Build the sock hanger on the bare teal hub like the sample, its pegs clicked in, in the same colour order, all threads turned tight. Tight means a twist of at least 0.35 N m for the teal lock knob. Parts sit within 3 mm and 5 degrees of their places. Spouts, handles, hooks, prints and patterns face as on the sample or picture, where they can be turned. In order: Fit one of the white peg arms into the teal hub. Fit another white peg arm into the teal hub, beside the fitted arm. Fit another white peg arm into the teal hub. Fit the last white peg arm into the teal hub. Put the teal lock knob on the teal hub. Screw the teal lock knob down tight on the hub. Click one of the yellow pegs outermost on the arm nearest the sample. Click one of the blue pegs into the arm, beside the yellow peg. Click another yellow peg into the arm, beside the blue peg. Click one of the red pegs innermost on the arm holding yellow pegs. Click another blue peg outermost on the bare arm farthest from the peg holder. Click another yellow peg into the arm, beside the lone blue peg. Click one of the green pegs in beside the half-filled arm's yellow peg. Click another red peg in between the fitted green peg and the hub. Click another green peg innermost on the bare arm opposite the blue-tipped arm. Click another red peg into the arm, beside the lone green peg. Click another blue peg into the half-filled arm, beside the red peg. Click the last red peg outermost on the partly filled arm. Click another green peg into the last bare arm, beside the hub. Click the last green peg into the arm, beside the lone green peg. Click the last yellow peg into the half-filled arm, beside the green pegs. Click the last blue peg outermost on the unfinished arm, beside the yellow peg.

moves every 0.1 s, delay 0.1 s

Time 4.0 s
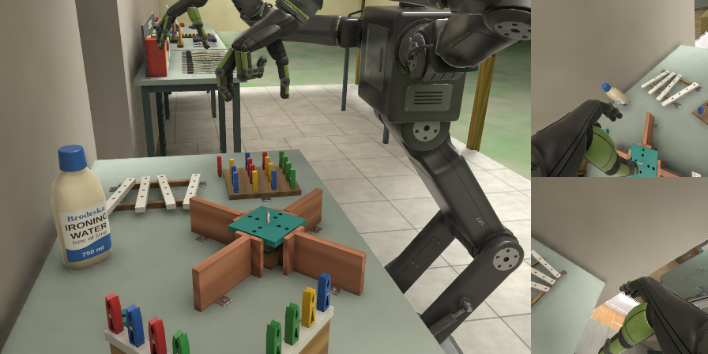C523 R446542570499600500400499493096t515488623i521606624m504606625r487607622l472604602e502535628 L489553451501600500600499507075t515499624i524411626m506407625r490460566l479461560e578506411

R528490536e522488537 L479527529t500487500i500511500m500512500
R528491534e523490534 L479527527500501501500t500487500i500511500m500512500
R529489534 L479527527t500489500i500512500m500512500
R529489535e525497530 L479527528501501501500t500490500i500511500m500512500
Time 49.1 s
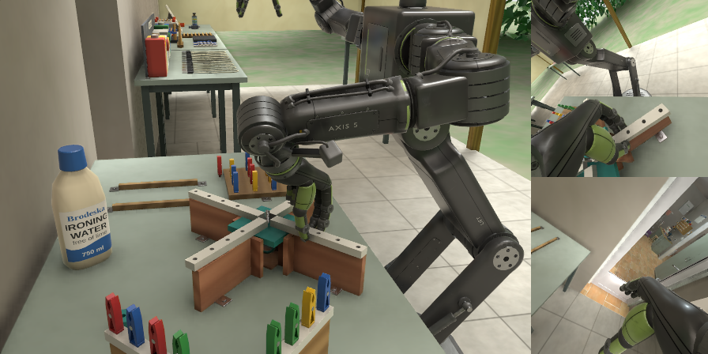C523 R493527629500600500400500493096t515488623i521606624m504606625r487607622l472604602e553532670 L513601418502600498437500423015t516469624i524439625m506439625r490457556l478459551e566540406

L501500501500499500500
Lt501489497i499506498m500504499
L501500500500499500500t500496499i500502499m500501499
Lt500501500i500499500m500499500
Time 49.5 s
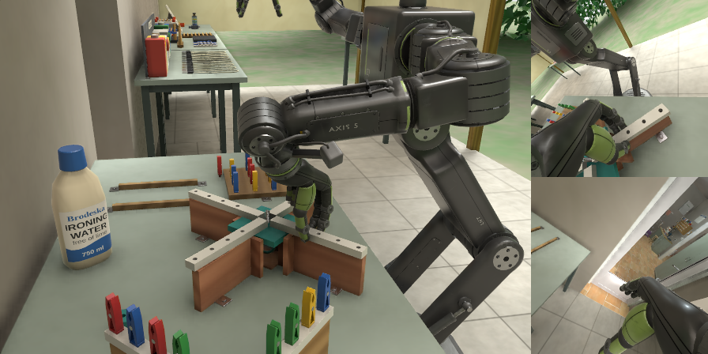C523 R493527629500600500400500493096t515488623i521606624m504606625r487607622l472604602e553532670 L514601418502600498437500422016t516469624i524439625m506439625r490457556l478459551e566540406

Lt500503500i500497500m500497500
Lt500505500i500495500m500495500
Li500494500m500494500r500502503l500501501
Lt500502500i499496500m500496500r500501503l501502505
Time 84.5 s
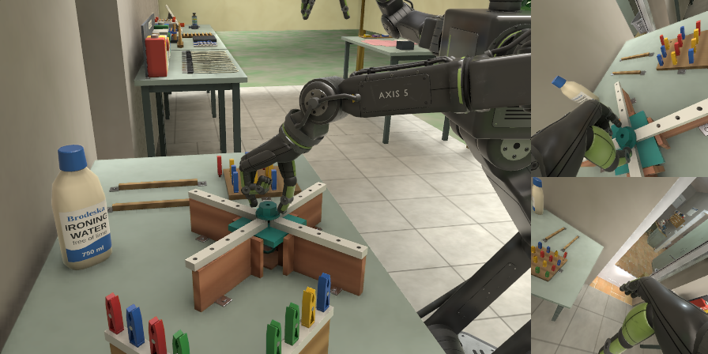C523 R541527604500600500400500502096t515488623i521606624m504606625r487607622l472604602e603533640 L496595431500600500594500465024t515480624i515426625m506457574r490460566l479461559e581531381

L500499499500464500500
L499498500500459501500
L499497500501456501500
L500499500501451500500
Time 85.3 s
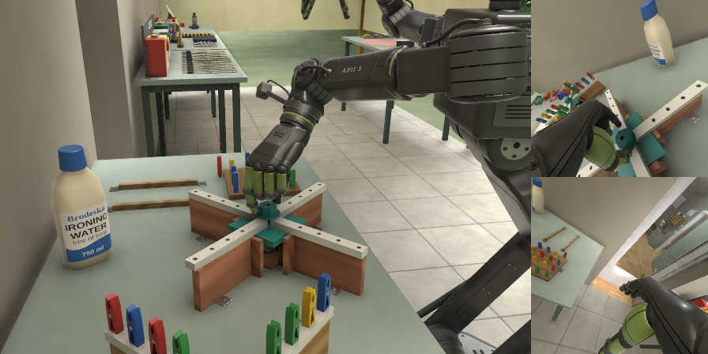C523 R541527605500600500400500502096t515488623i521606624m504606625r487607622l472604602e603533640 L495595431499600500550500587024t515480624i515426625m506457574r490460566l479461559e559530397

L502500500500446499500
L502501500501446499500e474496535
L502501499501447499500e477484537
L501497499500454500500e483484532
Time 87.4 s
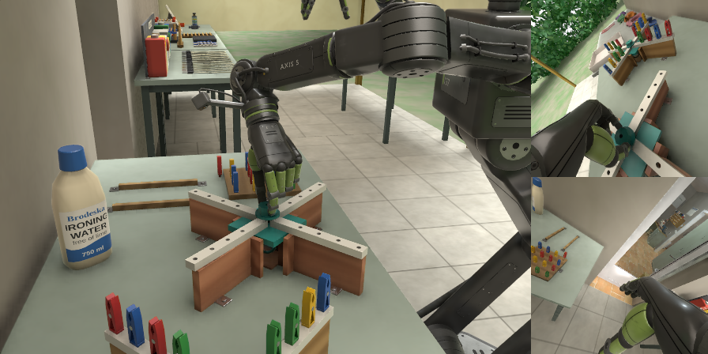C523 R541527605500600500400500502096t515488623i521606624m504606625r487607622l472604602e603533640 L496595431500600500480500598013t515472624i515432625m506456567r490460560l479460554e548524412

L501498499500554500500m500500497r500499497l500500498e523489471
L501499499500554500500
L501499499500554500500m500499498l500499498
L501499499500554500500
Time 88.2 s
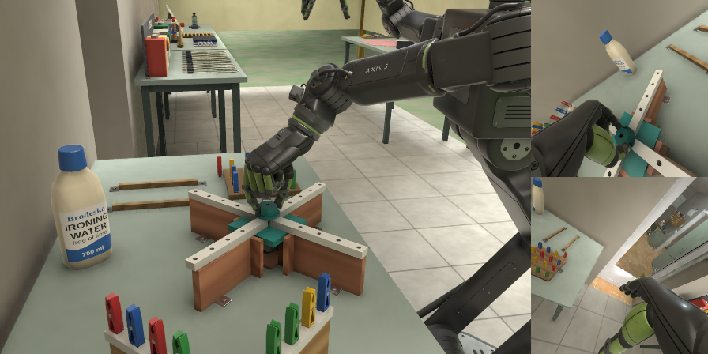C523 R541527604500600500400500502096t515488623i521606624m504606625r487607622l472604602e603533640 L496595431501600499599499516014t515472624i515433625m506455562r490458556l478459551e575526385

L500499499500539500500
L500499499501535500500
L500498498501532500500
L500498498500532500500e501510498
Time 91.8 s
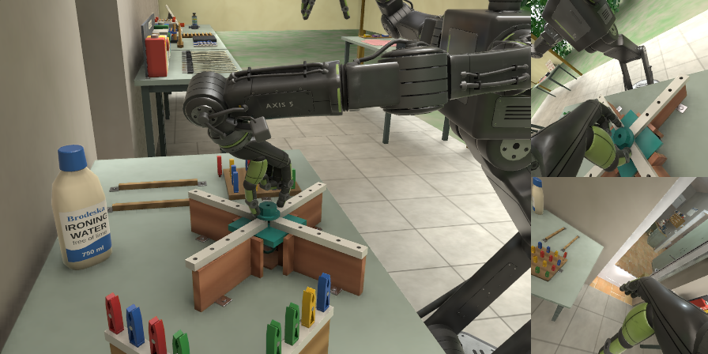C523 R541527605500600500400500502096t515488623i521606624m504606625r487607622l472604602e603533640 L496595430500600500422500438025t514480624i515425625m506456570r490459561l478460555e547538411

L501499500501463500500m500500502r500500503l500500502e521498472
L501499499501453501500m500500502
L501499498500447501500r500500502l500500501e539495459
L501499499501445501500r500500502
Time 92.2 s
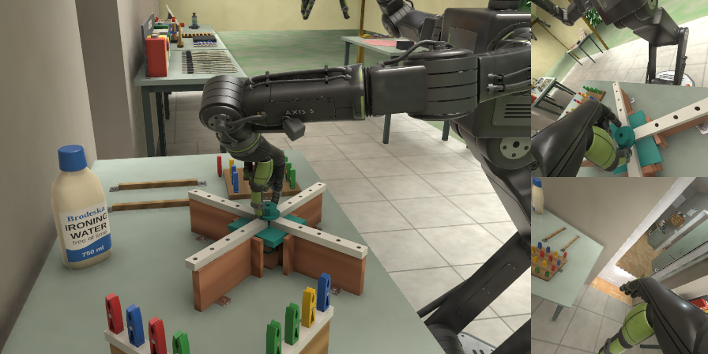C523 R541527605500600500400500502096t515488623i521606624m504606625r487607622l472604602e604533640 L496595431500600499471499404024t514480624i515425625m506456574r490459564l478460559e560537395

L501498500501447501500r500501501
L501498501501451501500e535492476
L501499501501455501500e529486483
L501498501501460501500
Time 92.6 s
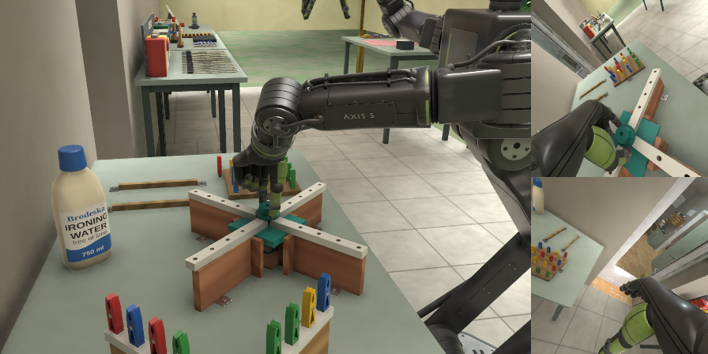C523 R541527604500600500400500502096t515488623i521606624m504606625r487607622l472604602e603533640 L496596431501600499546499411024t514480624i515425625m506456574r490460566l478461559e575533383

L501498501501465501500
L501499501501467500500
L501499501501467500500
L501498500500468500500e502500499
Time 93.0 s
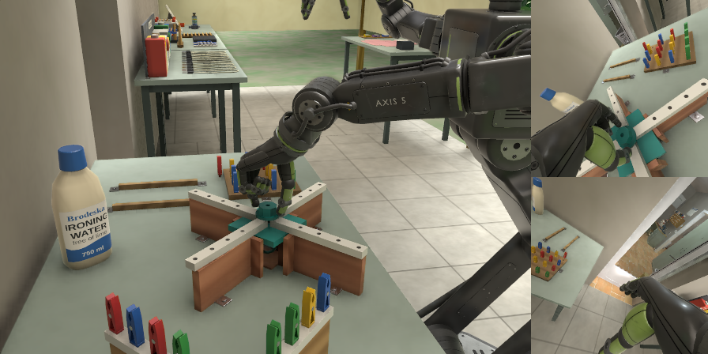C523 R541527604500600500400500502096t515488623i521606624m504606625r487607622l472604602e603533640 L496595431501600500585500448024t514480624i515425625m506456574r490460566l478461559e580530381

L500498500500468500500
L500499499500465500500e493503503
L500498500500460501500
L500498500500457501500
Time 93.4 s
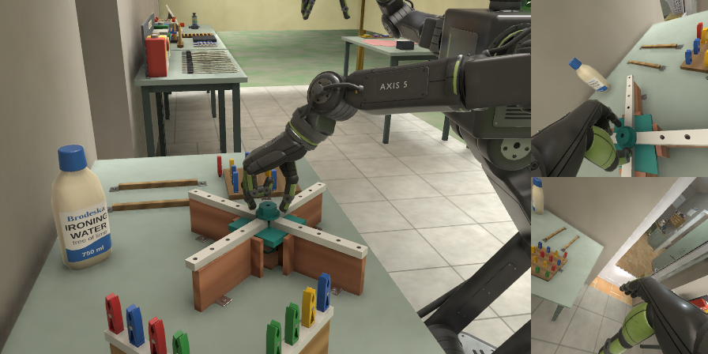C523 R541527604500600500400500502096t515488623i521606624m504606625r487607622l472604602e603533640 L496596431501600500600499496024t514480624i515425625m506456574r490460566l478461559e578531382

L500499500501452501500
L500499500501447500500e462492527
Re503498500 L500499500500445500500
L500498499500445500500
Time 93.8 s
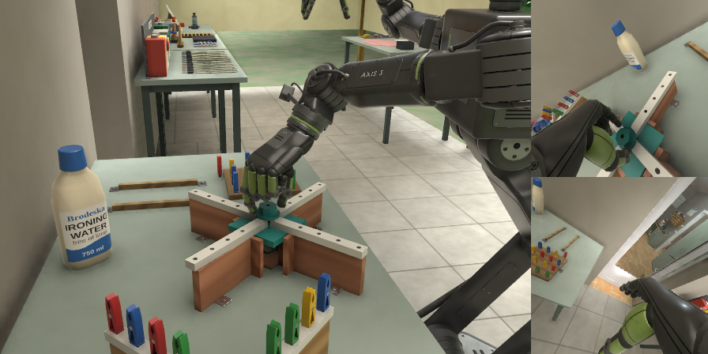C523 R541527604500600500400500502096t515488623i521606624m504606625r487607622l472604602e604533640 L496595431500600501576500565024t514480624i515425625m506456574r490460566l478461559e563528393

L501499499500445499500
L501500500500445499500
L502501500501445499500e471498537
L502501500501446499500e476489537
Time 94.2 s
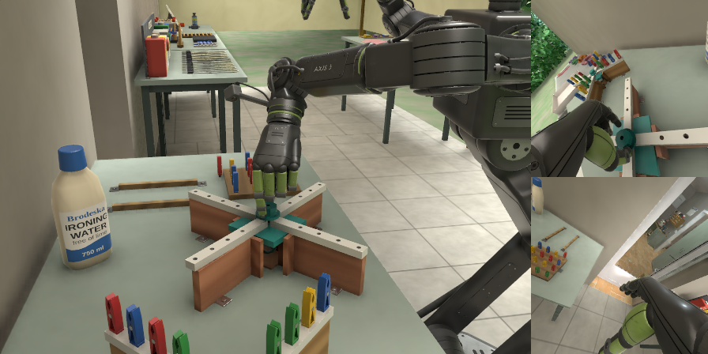C523 R541527605500600500400500502096t515488623i521606624m504606625r487607622l472604602e604532640 L496595431500600500503500600024t514480624i515425625m506456574r490460566l478461559e550529408

L501498499500453500500e482490531
L501498499500462500500t500496500i500504500e487495524
L501499499500477500500
Li500504500
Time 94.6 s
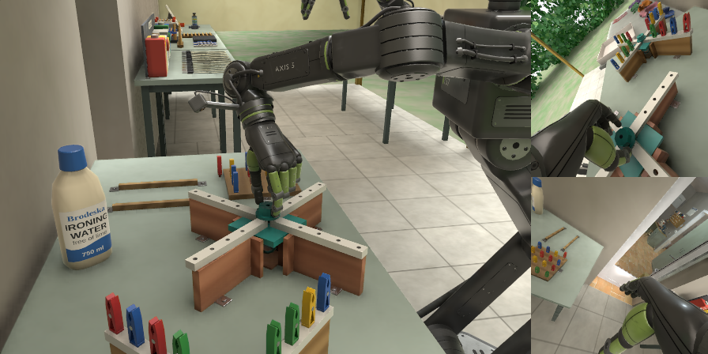C523 R541527605500600500400500502096t515488623i521606624m504606625r487607622l472604602e604532640 L496595431500600500442500581021t515478624i515427625m506456574r490460566l478461559e544527418

Lt500497500i500504500
Li500504500
L501499499t500497500i500504500
Lt500497500i500504500
Lt501500500i500501500
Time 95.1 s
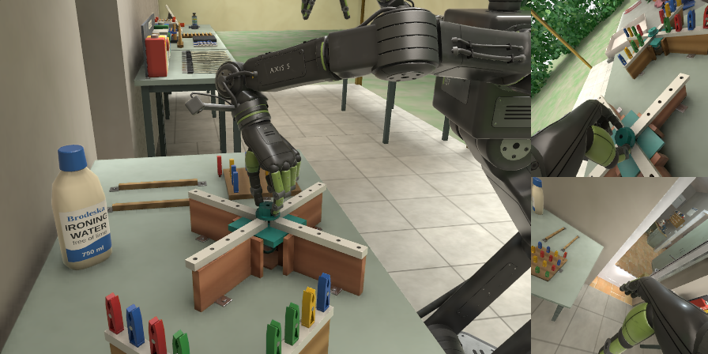C523 R541527605500600500400500502096t515488623i521606624m504606625r487607622l472604602e604532640 L496595431500600500440500580015t515474624i515432625m506456574r490460566l478461559e544527418

Lt501493499i501508498m500500498r500500499l500500499
Lt501487497i502514496m500500497r500500497l501500497
L501499499500501500500t501484495i502516495m500500497
L501499499500513500500t501483495i502517495m500500497r500500497l501499497
L501499499500528500500m500500497r500500497e507489491
L501499499500542500500t501484496m500500497r500500497l500500498
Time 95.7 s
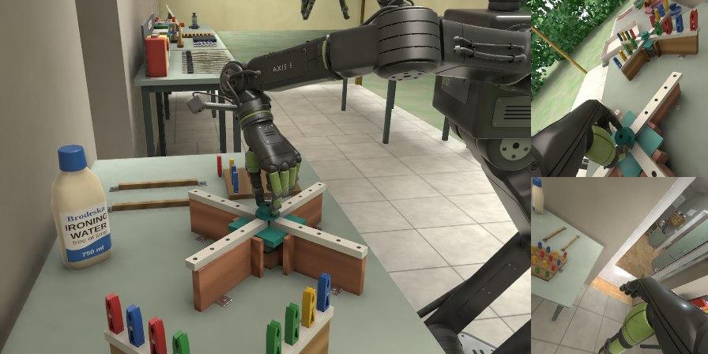C523 R541527605500600500400500502096t515488623i521606624m504606625r487607622l472604602e604532640 L496595431500600500451500587013t515473624i515433625m506456570r490460562l479460556e545526417

L501498499500551500500m500500497r500500497l500500498
L501498499500553500500e522488472
L501499499500554500500m500500497r500499497l500499498
L501499499500554500500e531503463
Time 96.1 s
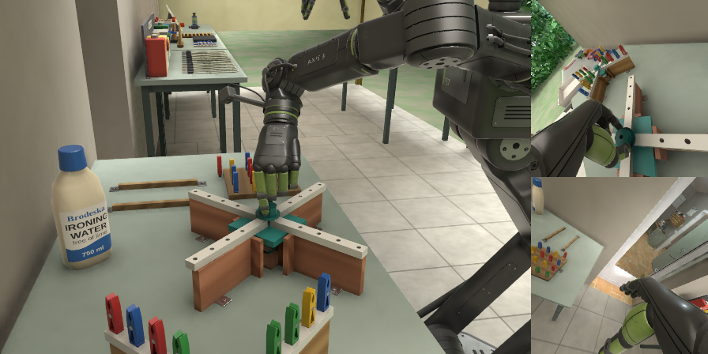C523 R541527605500600500400500502096t515488623i521606624m504606625r487607622l472604602e604532640 L496595431500600500535500594014t515474624i515434625m507456566r490460559l479460553e555520403

L501498499500554500500m500500497l500499498
L501498499500553501500m500499498r499499499
L501499499500552501500e538517467
L501499498500547500500
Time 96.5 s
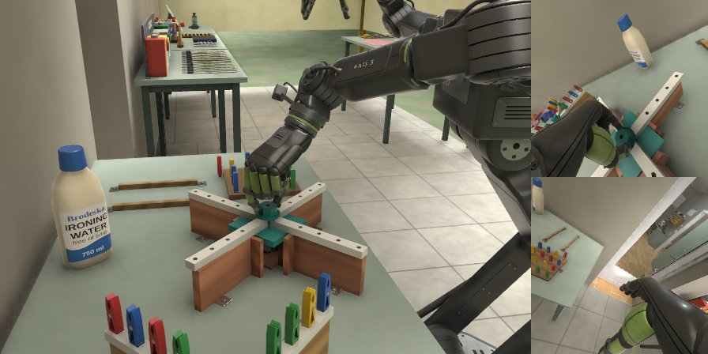C523 R541527604500600500400500502096t515488623i521606624m504606625r487607622l472604602e604532640 L496596431500600500592500539014t516473624i515434625m507455563r490459557l478459551e570525388

L501498498500544500500t500483495m500499499r500498499
L501499498500540500500
L501499498500536500500
L501499497500533500500
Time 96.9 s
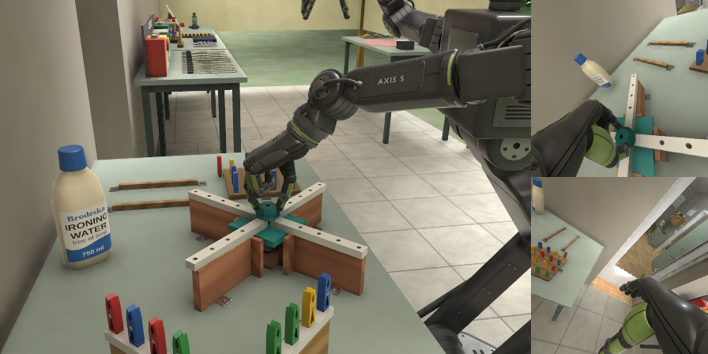C523 R541527605500600500400500502096t515488623i521606624m504606625r487607622l472604602e604532640 L496596431501600499599499485014t516473624i515434625m507455563r490457556l478459551e578528382

L500499497501532500500
L500499497501532500500t499484495e499511499
L500499497500532500500
L500500497500533499500
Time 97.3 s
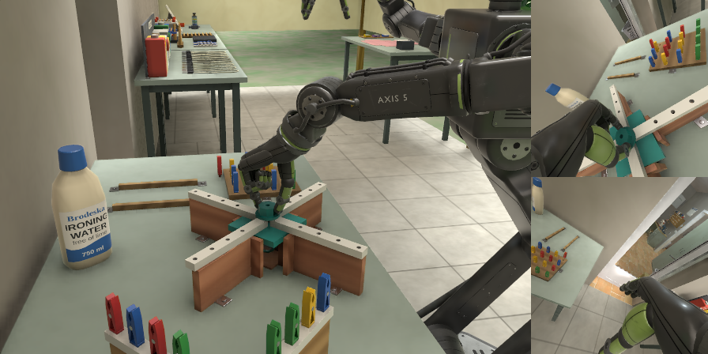C523 R541527605500600500400500502096t515488623i521606624m504606625r487607622l472604602e604532640 L496595431499600499575500434014t516473624i515433625m507454562r490457556l478459551e579532381

L500500498500537499500
L501500498501542499500t498485496i503517495
L501500497501546498500
L500500498500550498500
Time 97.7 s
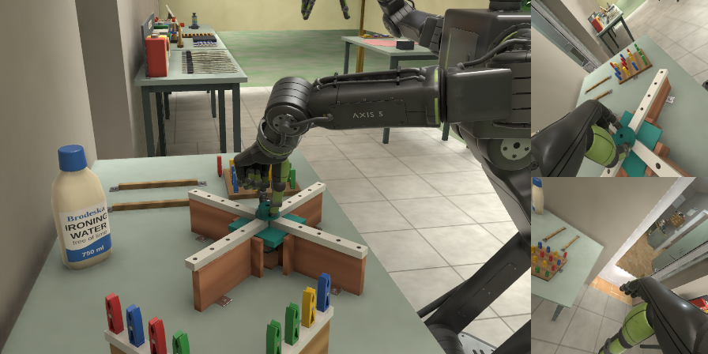C523 R541527605500600500400500502096t515488623i521606624m504606625r487607622l472604602e604532640 L496595431499600499532500405014t516472624i515433625m507454562r490457556l478459551e573535385

L500500498500554499500e454505537
L501500498500555499500
L501499498500553499500
L501499499500545498500
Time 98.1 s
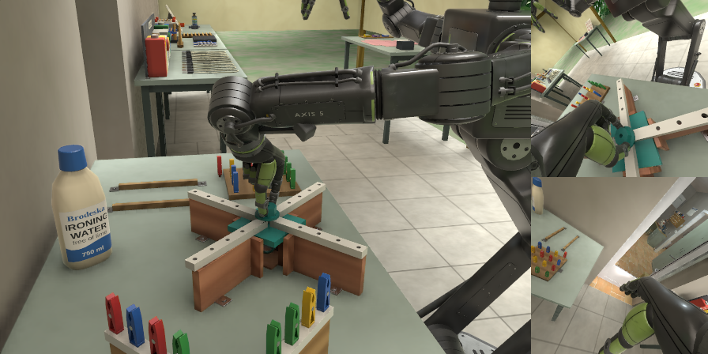C523 R541527605500600500400500502096t515488623i521606624m504606625r487607622l472604602e604532640 L496595431499600500445499416013t515472624i515432625m507454562r490457556l478459551e552538403

L501499499499534498500e477500532
L502499499499518499500
hold
hold
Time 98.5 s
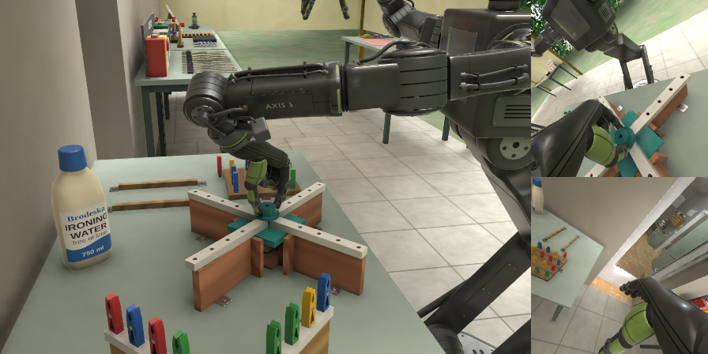C523 R541527605500600500400500502096t515488623i521606624m504606625r487607622l472604602e605532640 L496595431500600500422500438014t514472624i515433625m507454562r490457556l478459551e547538411

hold
Lt501491498i502512497
Lt500498500i500503500
Lt500501500i500498500
Lt500503500i500496500
Lt500506500i500494500m500500501r500500501l500500501
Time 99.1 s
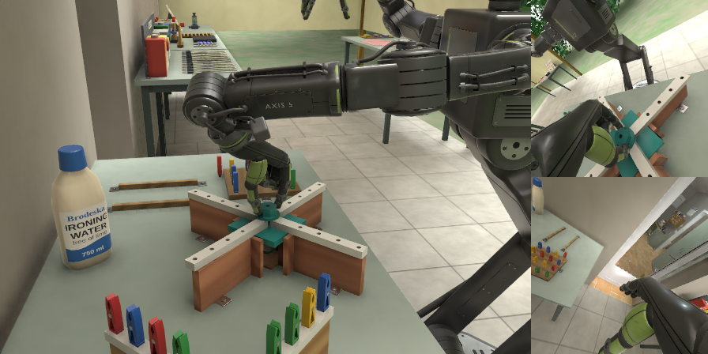C523 R541527605500600500400500502096t515488623i521606624m504606625r487607622l472604602e605532640 L496595431500600500422500438017t513474624i515430625m507454562r490457556l478459551e547538411

Lt501507500i500495500m500501505r500502504
Lt501504500i500498500m500501506r500501503l501502505
Lt501502500m500500506r500502506l500501503
L501499500500496500500m500500506r500500504l501503504
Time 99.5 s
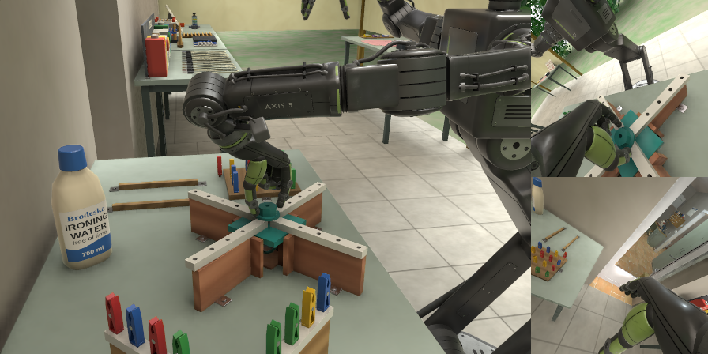C523 R541527605500600500400500502096t515488623i521606624m504606625r487607622l472604602e605532640 L496595431500600500422500438025t514480624i515426625m507455569r490459560l478460555e547538411

L501499500500482500500m500501505r500500504l501502503
L501499499501468500500t501500500r500500502e517499474
L501499499501456501500m500501502r500500502
Re500501500 L501499499500448501500l500499501e537496458
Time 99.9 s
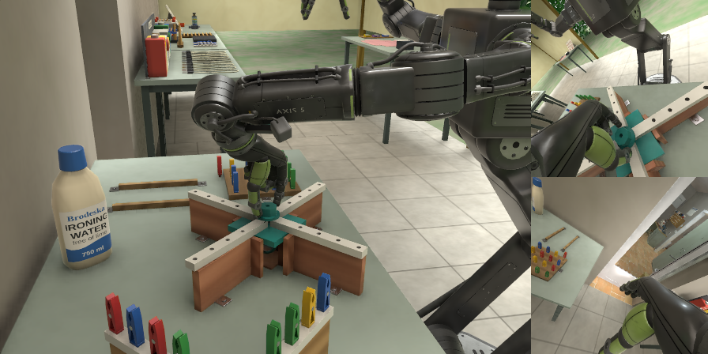C523 R541527605500600500400500502096t515488623i521606624m504606625r487607622l472604602e605532640 L496595431500600499455499410024t515480624i515426625m507457574r490459564l479462558e554538401

L501499499501445501500r500500502
L501498500501445501500r500501501l500499501
L501497501501448501500e540491472
L501498501501452501500l500500501
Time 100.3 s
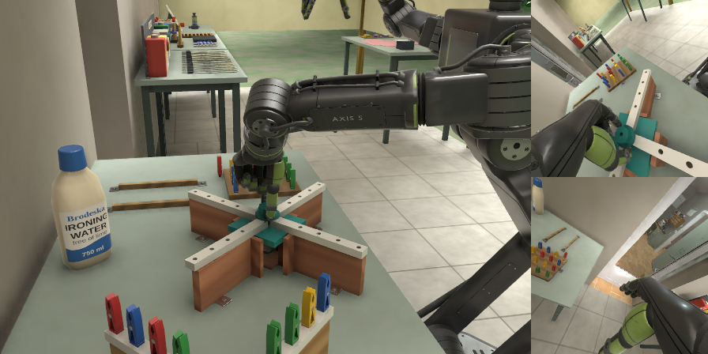C523 R541527604500600500400500502096t515488623i521606624m504606625r487607622l472604602e605532640 L496596431501600499534499406024t515480624i515426625m507457574r490460566l479461559e571536386

L501499501501458501500e526488486
R501499500 L501499500501464501500
L501498500501466501500
L501499501501467500500
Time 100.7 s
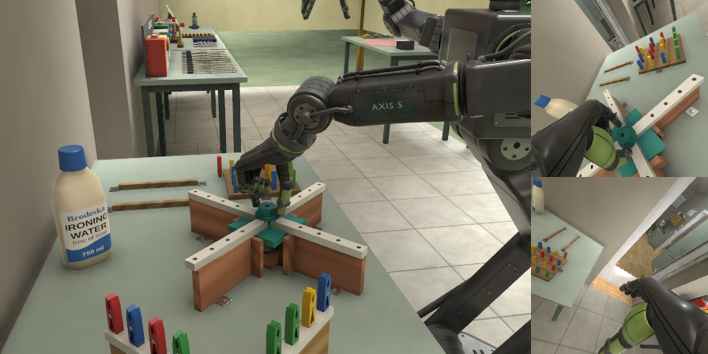C523 R541527604500600500400500502096t515488623i521606624m504606625r487607622l472604602e605532640 L496596431500600500580500440024t515480624i515426625m507457574r490460566l478461560e580531381

L501498501501467500500e503498499
L500498500500467500500e499505500
L500499500500465500500
L500499500500461500500
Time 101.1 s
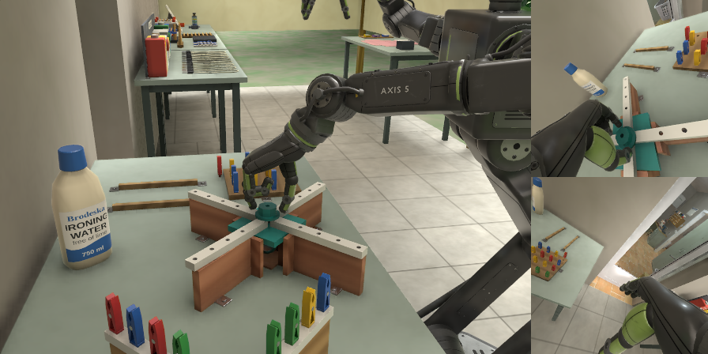C523 R541527604500600500400500502096t515488623i521606624m504606625r487607622l472604602e604532640 L496596431501600500598499480024t515480624i515426625m507457574r490460566l479461560e580532381

L500498500500457501500
L500498500500452501500
L500499500501448500500e463495525
L500500499501445500500
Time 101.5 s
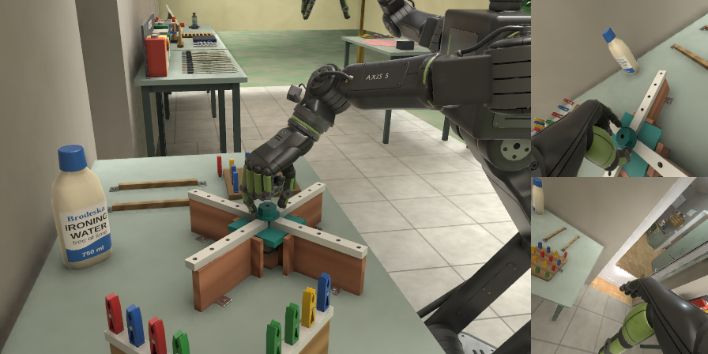C523 R541527604500600500400500502096t515488623i521606624m504606625r487607622l472604602e604532640 L496595431500600501584500554024t515480624i515426625m507457574r490460566l479461560e568531388

L500499499500445500500
L501499500500445499500e463500536
L502500500500445499500
L502501499500445499500e471496537
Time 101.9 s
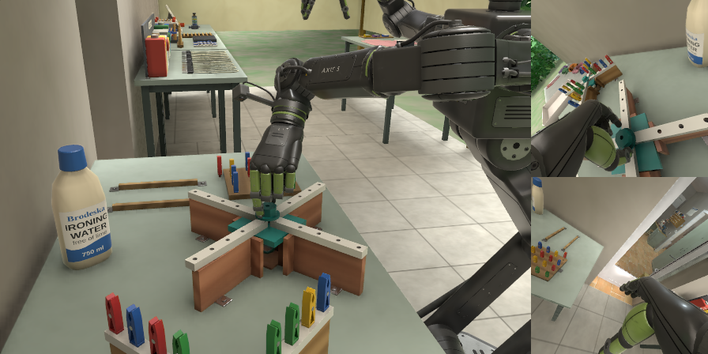C523 R541527605500600500400500502096t515488623i521606624m504606625r487607622l472604602e604532640 L496595431499600500516500599024t515480624i515426625m507457574r490460566l479461560e553531403

L502501499501446499500e476486537
L501498499500452500500e482484533
L501498500500460500500t500497500i500504500
L501498499500476500500t500495500i500505500
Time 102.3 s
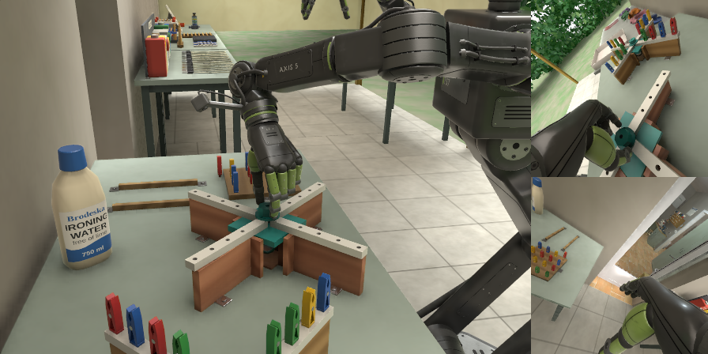C523 R541527605500600500400500502096t515488623i521606624m504606625r487607622l472604602e604532640 L496595431500600499447500585023t515480624i515427625m507457574r490460566l479461560e545527416

Li500505500
L502500499501499500500t500496500i500505500
Lt500497500i500505500
Lt500496500i500506500
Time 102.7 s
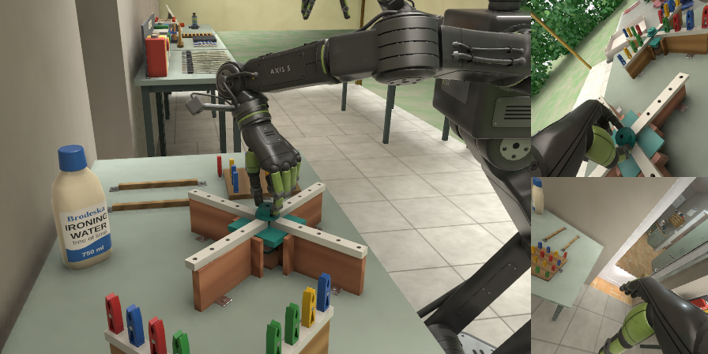C523 R541527605500600500400500502096t515488623i521606624m504606625r487607622l472604602e605532640 L496595431500600500440500580015t515475624i515432626m507457574r490460566l479461560e544528417

Lt500497499i501505499
Lt500490498i501511497m500500497r500499498l500499498
L500499499500501500500t501484495i502517494r500500497l501500497
L500499499500512500500t501483496m500500497r500500497l501499497
L501499499500527500500t502482496i503517495m500500497r500500497l501499497e506489492
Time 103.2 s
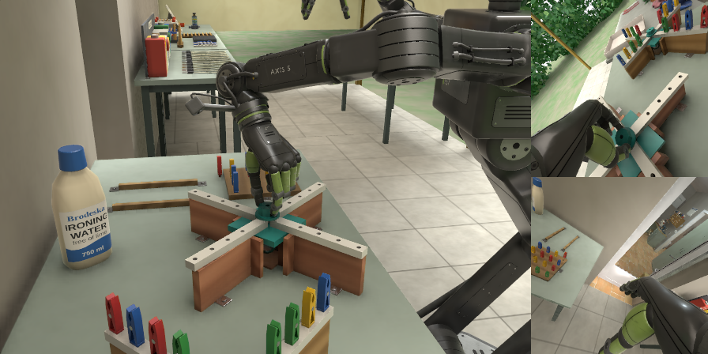C523 R541527605500600500400500502096t515488623i521606624m504606625r487607622l472604602e604532640 L496596431500600500447500585013t515473624i515434625m507457571r490460563l479461557e545528416

L501498499500540501500t501483496i503518495m500500497r500500497
L501498499500549501500m500500497r500500497l500500498
L501499499500553500500m500500497r500500497l500500498e521489473
L501499499499554500500
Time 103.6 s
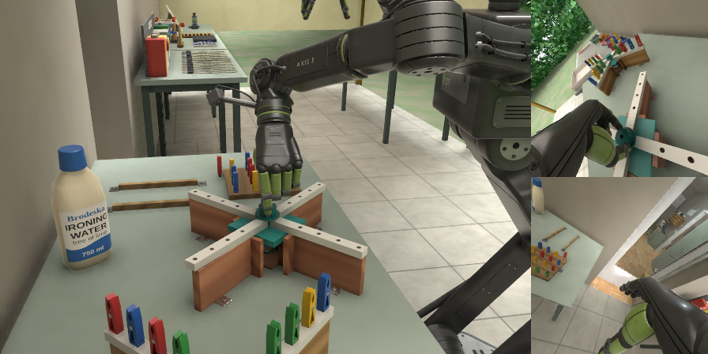C523 R541527605500600500400500502096t515488623i521606624m504606625r487607622l472604602e604532640 L496596431500600500513500599013t515473624i515434626m507457567r490460560l479460554e552522406

L501499499499554500500t501483495m500500497r500499497l500499498
L501499499500555500500e534501465
L501499499500555500500e539510463
L501498499500554501500m500499498r499499499l500499499
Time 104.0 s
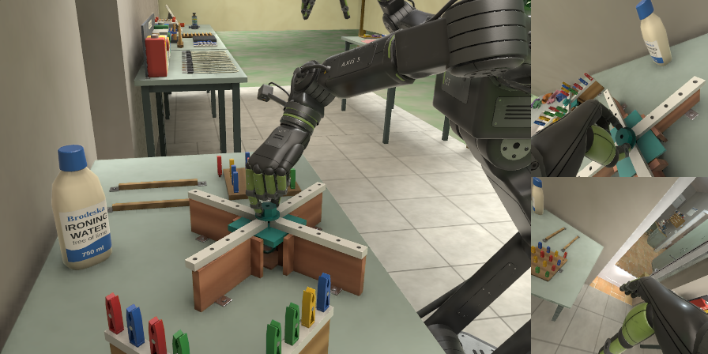C523 R541527605500600500400500502096t515488623i521606624m504606625r487607622l472604602e604532640 L496596431501600500582499557013t516473624i515434626m507457565r490459557l479459552e566523391

L501498499500550501500
L501499499500545500500
L501499499500541500500m500499499r500498499
L501499498500536500500
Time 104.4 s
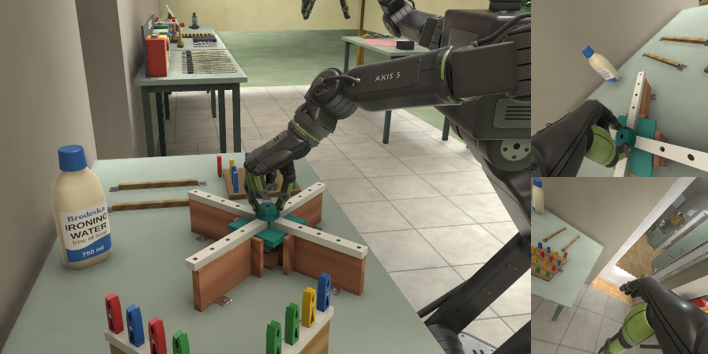C523 R541527604500600500400500502096t515488623i521606624m504606625r487607622l472604602e604532640 L496596431500600499599500490014t516473624i515434626m507455563r490458556l478458551e578528382

L501499498500533500500
L500499498500532500500
L500499498501532499500
L500499498501532499500e493512502
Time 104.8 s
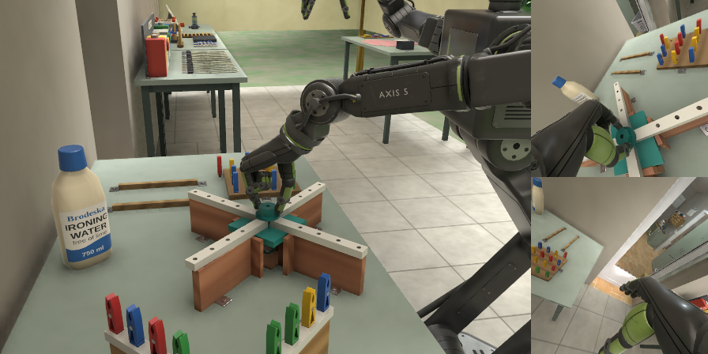C523 R541527605500600500400500502096t515488623i521606624m504606625r487607622l472604602e604532640 L496596431500600499582500443014t517473624i515434626m507455562r490457556l478458551e580530381

L500500498500532499500
L501500498500536499500t498484495
L501500498500542499500
L501500498501547499500
